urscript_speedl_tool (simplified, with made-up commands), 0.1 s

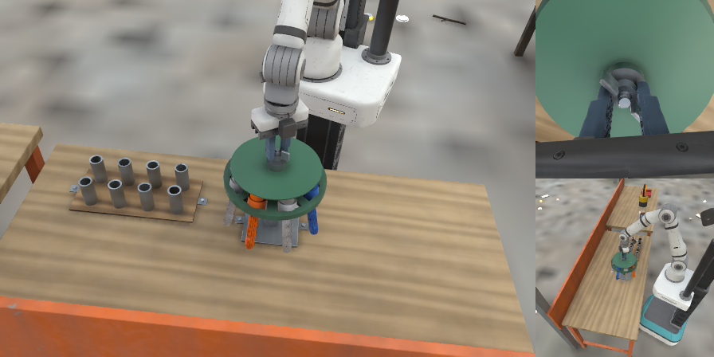R 54 742 799, 0 100 0, 90 0 43, 23. Base. Camera 992, 3 72 69, 100 -4 0

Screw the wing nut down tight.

speedl(in_tool([0.000, 0.000, 0.000, 0.00, 0.00, 1.75]), a=5)
rq_move(225)
set_base([0.000, 0.000, 0.00])
